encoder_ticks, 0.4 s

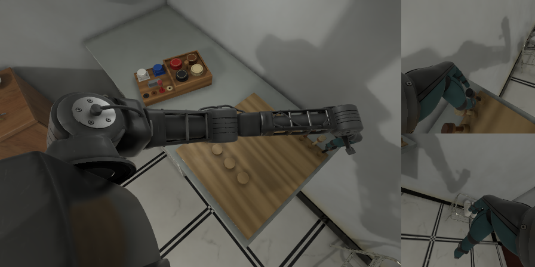R joints -54 54 47 131 58 -57 14, 367 -465 928, 0 0 -100, 100 0 0, 96, tips 15 -12 123, 21 106 124, 4 106 125, -13 107 122. L joints 51 7 -31 52 22 -60 12, 746 143 865, -1 -1 -100, -99 15 1, 20, tips 15 -23 124, 15 -71 125, 7 -43 74, -10 -40 66. Torso joints 357. Base. Head 72 64. Camera 179 59 1500, 14 42 -90, 95 -31 0
1428,2666,2582,3534,2711,1395,2208,96,15,-12,123,21,106,124,4,106,125,-13,107,122,2629,2133,1698,2642,2293,1360,2182,20,15,-23,124,15,-71,125,7,-43,74,-10,-40,66,357,0,0,2048,2866,2776

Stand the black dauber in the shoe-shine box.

1428,2666,2583,3534,2712,1395,2208,96,15,-12,123,21,106,124,4,106,125,-13,107,122,2625,2131,1697,2634,2291,1372,2182,20,15,-25,125,15,-70,125,6,-44,75,-10,-40,67,357,0,0,2048,2865,2776
